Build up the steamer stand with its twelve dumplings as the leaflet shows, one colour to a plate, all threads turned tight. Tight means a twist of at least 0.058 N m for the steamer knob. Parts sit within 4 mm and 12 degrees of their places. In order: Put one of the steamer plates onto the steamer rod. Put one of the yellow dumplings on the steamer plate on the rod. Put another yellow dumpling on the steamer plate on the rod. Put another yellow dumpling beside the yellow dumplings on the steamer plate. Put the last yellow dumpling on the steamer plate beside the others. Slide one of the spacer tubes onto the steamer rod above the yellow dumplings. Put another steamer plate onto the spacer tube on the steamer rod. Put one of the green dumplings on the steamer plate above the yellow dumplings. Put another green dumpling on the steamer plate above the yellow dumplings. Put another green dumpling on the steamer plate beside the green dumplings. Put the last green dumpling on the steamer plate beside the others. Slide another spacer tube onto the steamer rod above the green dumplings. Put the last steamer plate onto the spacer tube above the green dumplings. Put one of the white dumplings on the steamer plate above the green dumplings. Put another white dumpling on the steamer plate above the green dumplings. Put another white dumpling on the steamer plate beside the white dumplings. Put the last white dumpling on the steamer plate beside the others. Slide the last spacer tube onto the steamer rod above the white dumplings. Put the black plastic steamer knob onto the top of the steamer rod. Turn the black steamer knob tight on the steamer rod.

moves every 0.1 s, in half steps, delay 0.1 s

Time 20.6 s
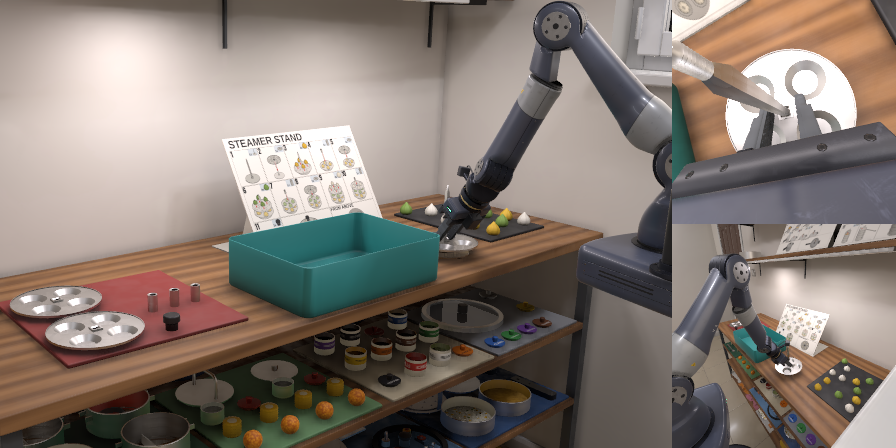C516 R568635701465579550582500557028e614509657

hold
hold
R513482484
R527462470500502500500
R544450466498506500500
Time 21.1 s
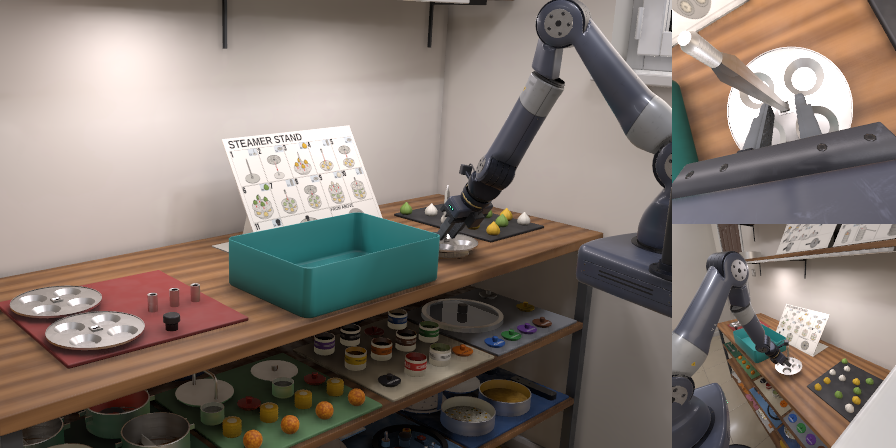C516 R570632698465579550582500557028e615508656

R560448477492510497500
R569462509489514492500
R569482539487518492500
R557496550487518494500
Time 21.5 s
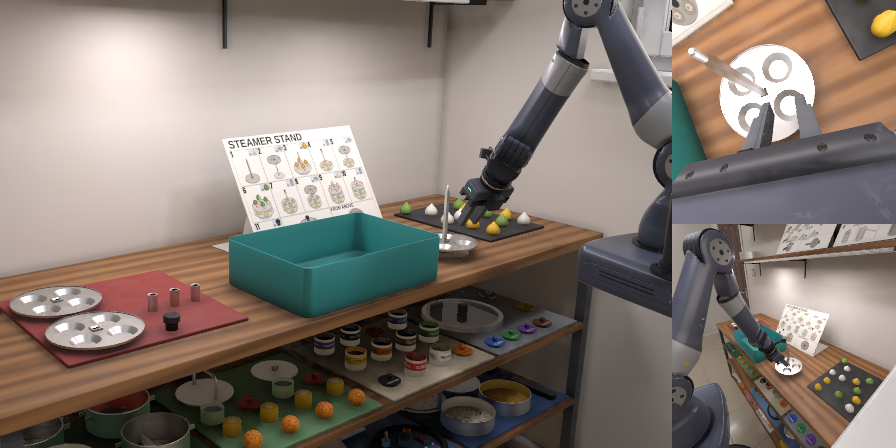C516 R583623697472583548587500550028e626498651

R547500548489514494518
R537502544491514494500
R535504544491514494500
R533506546489514494500
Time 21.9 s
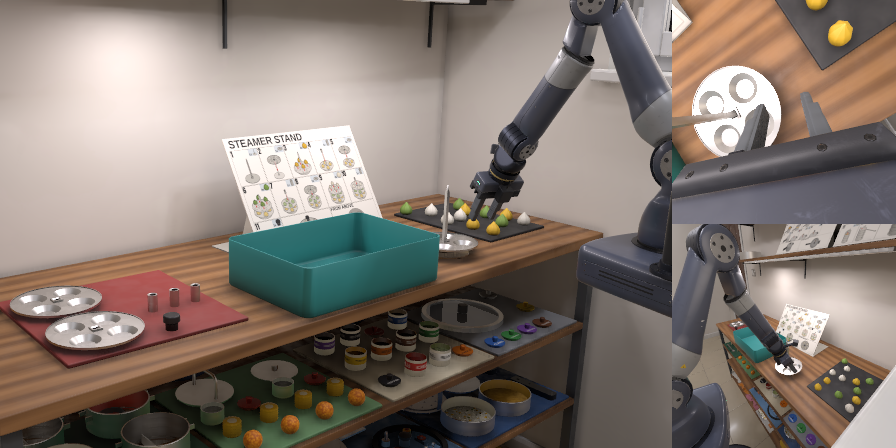C516 R592624707481588544592500539046e632496657

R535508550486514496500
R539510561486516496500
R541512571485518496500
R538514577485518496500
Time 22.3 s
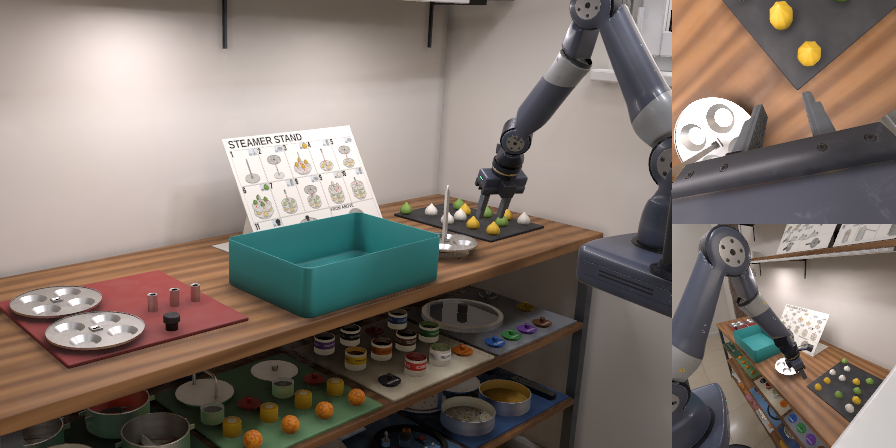C516 R600626720489592537596500528046e635499665

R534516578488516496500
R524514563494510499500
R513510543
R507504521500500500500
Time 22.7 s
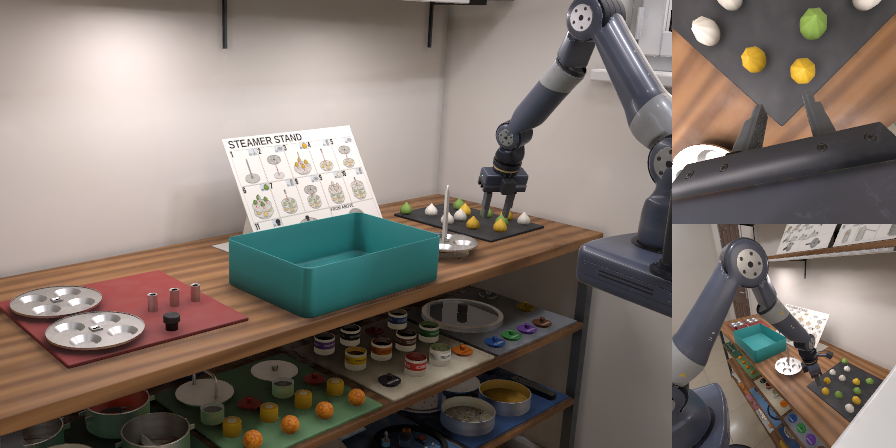C516 R606629735494595530598501518046e637505676

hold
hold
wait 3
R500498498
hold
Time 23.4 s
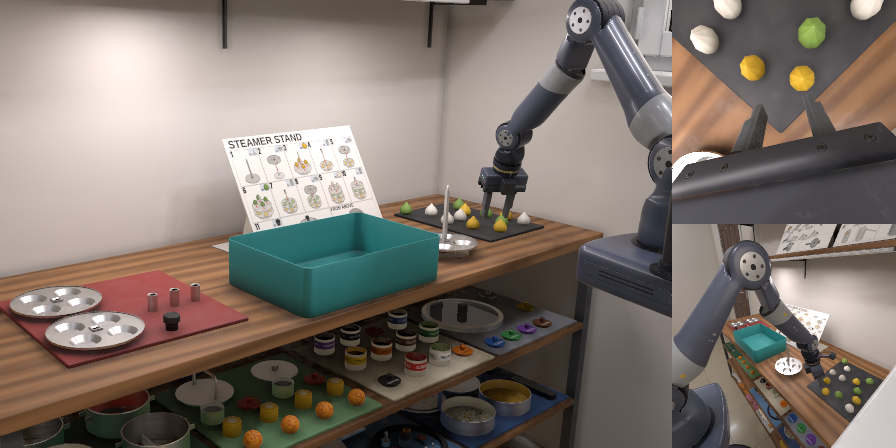C516 R606629737494595530598501518046e637506677

hold
hold
R513494506500496500500
R524488516500492500500
R528492525500490500500
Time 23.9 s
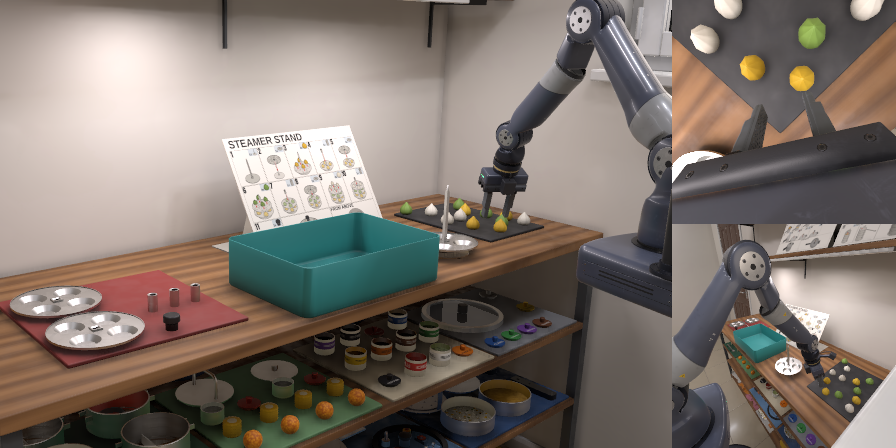C516 R607629737494595530598500520046e638506677

R526498530500488500500
R516504527500490500500
R509506522500494500500
R502504511
